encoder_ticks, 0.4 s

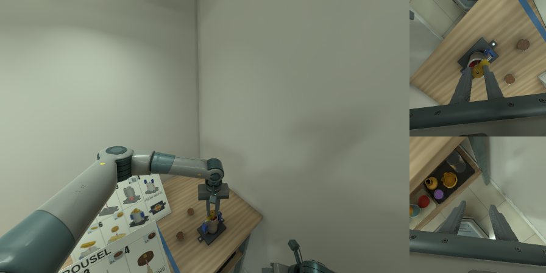R joints 16 59 -58 132 -153 69 76, 407 -259 782, 34 16 -93, -11 -97 -21, 56. L joints 85 15 -100 98 -97 79 -89, 559 -7 936, 0 0 -100, -12 99 0, 26. Torso joints 793. Base. Camera 146 4 1549, 89 5 -45, 6 -100 0
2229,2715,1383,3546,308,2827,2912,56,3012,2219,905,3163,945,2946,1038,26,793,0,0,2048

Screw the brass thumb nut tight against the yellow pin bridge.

2229,2716,1383,3545,308,2827,2912,56,3018,2217,897,3164,945,2939,821,1,793,0,0,2048
